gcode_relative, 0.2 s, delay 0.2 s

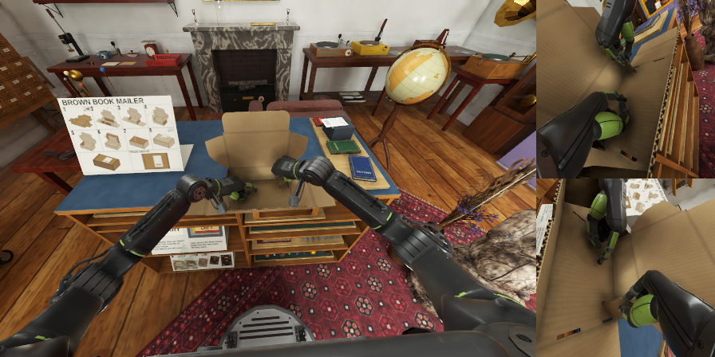R 564 -93 891, 44 -12 -89, 55 82 17, 0, tips 14 40 123, 17 51 125, 6 45 63, -10 43 56, -22 42 51. L 516 68 838, 12 -15 -98, -66 73 -19, 0, tips 32 -78 95, 29 -110 121, 6 -40 64, -10 -38 59, -22 -37 55. Base. Head -4 47. Camera 100 -6 1392, 68 -5 -73, -7 -100 0

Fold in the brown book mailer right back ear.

T1 G91 G1 X-1.5 Y-0.5 Z-5.2
T2 G91 G1 X-0.3 Y0.0 Z0.2
